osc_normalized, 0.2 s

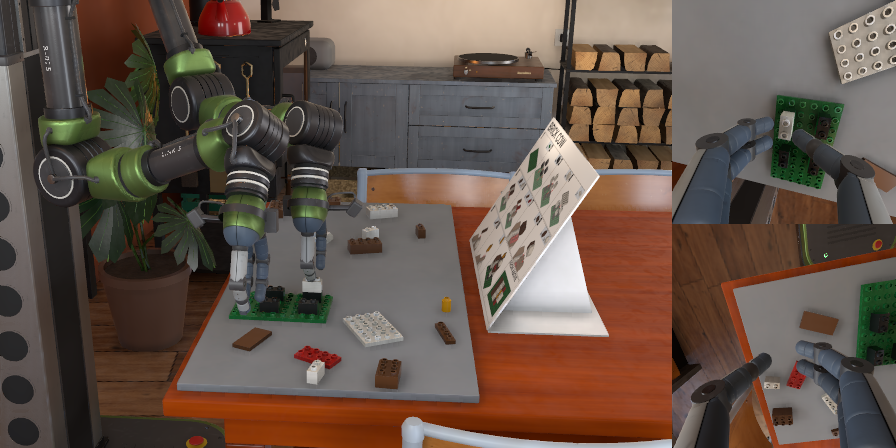R 388 -402 115, 0 0 -100, 8 100 0, 26, tips 0 -22 146, 12 21 147, -12 21 147. L 457 -197 80, 0 20 -98, -2 -98 -20, 20, tips 0 17 144, 12 -20 147, -12 -19 147. Base. Camera 604 -1505 610, -8 94 -33, 100 8 0

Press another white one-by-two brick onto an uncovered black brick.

[0.000, 0.000, 0.000, 0.000, 0.000, 0.000, 0.59, 0.000, 0.000, 0.000, 0.000, 0.000, 0.000, 0.000, 0.000, 0.000, 0.001, 0.000, 0.027, 0.000, 0.000, 0.000, 0.63, 0.000, 0.006, 0.001, 0.000, 0.000, 0.000, 0.000, 0.000, 0.000, 0.000, 0.000, 0.000]
